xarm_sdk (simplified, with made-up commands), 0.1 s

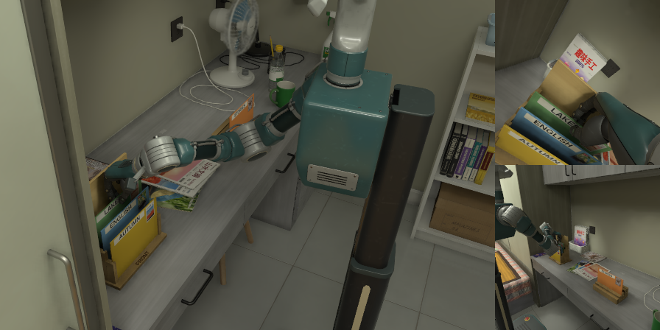R 563 66 950, 15 -6 -99, 98 -11 16, 0, tips 15 39 124, 24 54 125, 7 54 124, -10 43 56, -22 42 51. Base. Camera -4 965 1808, 20 -79 -58, -96 -28 6
arm.set_servo_cartesian([562.6, 66.1, 949.9, 171.0, 2.3, 83.4])
arm.set_gripper_position(0)
arm.move_thumb(15.1, 39.5, 124.4)
arm.move_index(24.2, 54.2, 125.4)
arm.move_middle(6.7, 53.9, 124.0)
arm.move_ring(-9.7, 43.0, 55.9)
arm.move_little(-22.0, 42.1, 50.7)
base.move(0.0, 0.0, 0.0)

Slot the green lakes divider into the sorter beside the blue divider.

arm.set_servo_cartesian([562.5, 65.8, 949.3, 171.0, 2.4, 83.4])
arm.set_gripper_position(14)
arm.move_thumb(15.1, 39.1, 124.3)
arm.move_index(24.2, 56.2, 125.4)
arm.move_middle(6.7, 55.9, 124.0)
arm.move_ring(-9.9, 42.3, 56.4)
arm.move_little(-21.6, 42.2, 50.5)
